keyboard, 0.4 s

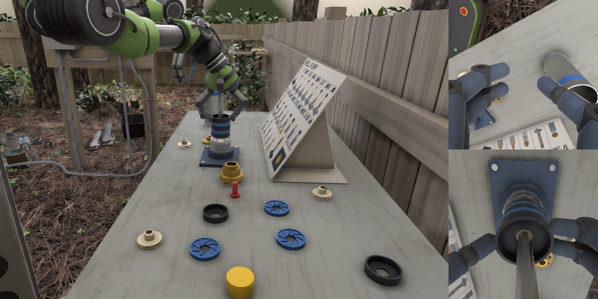R -7 250 849, -1 100 -1, -100 -1 -4, 47, tips 0 -33 130, 12 31 130, -12 32 131. L -133 172 1129, 0 100 0, 57 0 82, 29, tips 0 24 145, 12 -23 147, -12 -23 146. Base. Camera 365, 0 37 93, 100 -1 0

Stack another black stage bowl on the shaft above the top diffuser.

R> r11 z6 thumb 0 -8 6 index 0 7 5 middle 0 8 6
